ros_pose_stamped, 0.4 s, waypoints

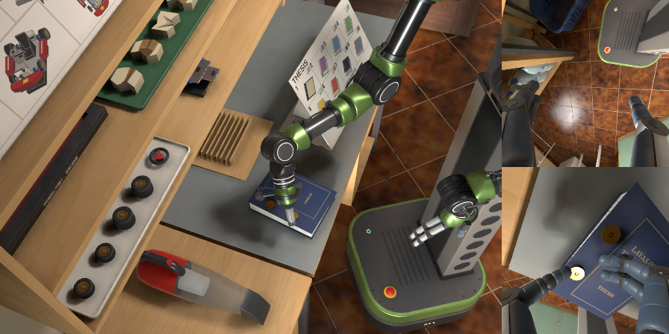R 527 46 72, 0 -3 -100, 3 -100 3, 36, tips 0 -27 129, 12 26 131, -12 26 131. L 137 223 73, 28 1 -96, -96 -3 -28, 126, tips 0 75 145, 12 -74 147, -12 -74 147. Base. Camera 670 798 1485, -4 -55 -84, -98 19 -8
right_pose: {position: {x: 0.5275, y: 0.0460, z: 0.0722}, orientation: {x: 1.000, y: 0.017, z: 0.002, w: 0.017}}
right_gripper: {position: 0.0356}
right_thumb: {thumb_x: 0.0000, thumb_y: -0.0267, thumb_z: 0.1293}
right_index: {index_x: 0.0115, index_y: 0.0258, index_z: 0.1305}
right_middle: {middle_x: -0.0115, middle_y: 0.0262, middle_z: 0.1309}
left_pose: {position: {x: 0.1372, y: 0.2226, z: 0.0729}, orientation: {x: -0.711, y: 0.689, z: -0.097, w: 0.101}}
left_gripper: {position: 0.1261}
left_thumb: {thumb_x: 0.0000, thumb_y: 0.0752, thumb_z: 0.1454}
left_index: {index_x: 0.0115, index_y: -0.0741, index_z: 0.1465}
left_middle: {middle_x: -0.0115, middle_y: -0.0741, middle_z: 0.1465}
base: {forward: 0.0000, left: 0.0000, turn_left: 0.000}

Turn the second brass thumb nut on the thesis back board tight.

right_pose: {position: {x: 0.5089, y: 0.0637, z: 0.0616}, orientation: {x: 0.972, y: 0.236, z: 0.000, w: 0.013}}
right_gripper: {position: 0.0351}
right_thumb: {thumb_x: 0.0000, thumb_y: -0.0264, thumb_z: 0.1294}
right_index: {index_x: 0.0115, index_y: 0.0265, index_z: 0.1298}
right_middle: {middle_x: -0.0115, middle_y: 0.0261, middle_z: 0.1308}
left_pose: {position: {x: 0.1370, y: 0.2226, z: 0.0729}, orientation: {x: -0.711, y: 0.689, z: -0.097, w: 0.102}}
